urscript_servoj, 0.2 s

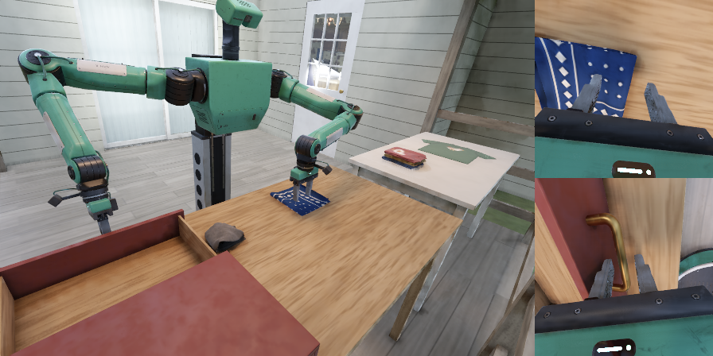R joints 64 109 -104 115 -106 32 -78, 333 -615 859, 35 -1 -94, -94 -1 -35, 30. L joints 75 23 -95 102 -106 85 81, 511 36 882, -1 5 -100, 0 -100 -5, 61. Torso joints 682. Base. Camera 1084 -690 1391, -66 61 -44, 65 75 7
servoj([1.1191, 1.8990, -1.8069, 2.0052, -1.8458, 0.5572, -1.3539]) # right
rq_move(186) # right
servoj([1.3175, 0.3952, -1.6616, 1.7822, -1.8440, 1.4877, 1.4154]) # left
rq_move(114) # left
set_torso([0.682])
set_base([0.000, 0.000, 0.0000])

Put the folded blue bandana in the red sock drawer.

servoj([1.1193, 1.9072, -1.7980, 2.0100, -1.8343, 0.5653, -1.3640]) # right
